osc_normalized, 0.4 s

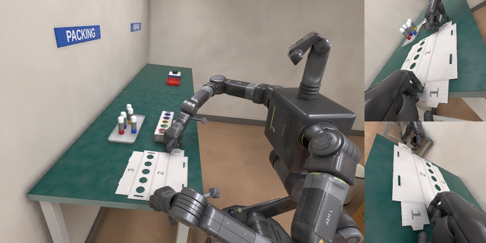R 525 -67 799, 7 12 -99, 53 83 14, 25, tips 16 19 106, 17 75 108, 6 44 74, -10 40 66, -21 39 60. L 525 276 801, 7 -12 -99, -52 84 -14, 26, tips 16 -18 106, 16 -75 108, 6 -44 74, -10 -40 66, -22 -40 60. Base. Camera 514 705 1366, -2 -89 -46, -99 -3 10

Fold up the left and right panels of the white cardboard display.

[-0.004, 0.001, -0.008, 0.000, -0.001, 0.004, 0.46, 0.000, 0.000, 0.000, 0.000, 0.000, 0.000, 0.000, 0.000, 0.000, 0.000, 0.000, 0.000, 0.000, 0.000, 0.000, -0.002, -0.006, -0.006, -0.001, 0.001, -0.008, 0.46, 0.000, 0.000, 0.000, 0.000, 0.000, 0.000, 0.000, 0.000, 0.000, 0.000, 0.000, 0.000, 0.000, 0.000, 0.000, 0.000, 0.000, 0.000]
